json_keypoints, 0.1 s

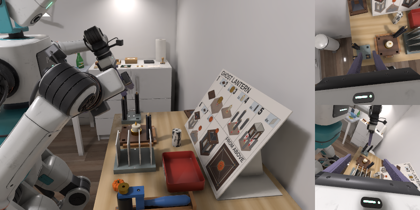R 338 -244 267, 18 90 -40, 91 0 41, 128. L 405 99 159, 39 -5 -92, -13 -99 0, 40. Camera 353 -786 469, 21 89 -40, 97 -23 0
{"right": {"points": [316.8, -351.9, 315.0, 270.9, -244.0, 236.7, 405.8, -243.9, 297.6]}, "left": {"points": [357.6, 105.8, 268.7, 401.1, 69.5, 158.7, 409.0, 129.1, 158.6]}}

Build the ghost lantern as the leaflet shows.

{"right": {"points": [316.8, -351.8, 314.8, 270.9, -243.9, 236.4, 405.8, -243.9, 297.4]}, "left": {"points": [357.4, 106.2, 263.3, 400.8, 70.0, 153.2, 408.7, 129.7, 153.2]}}
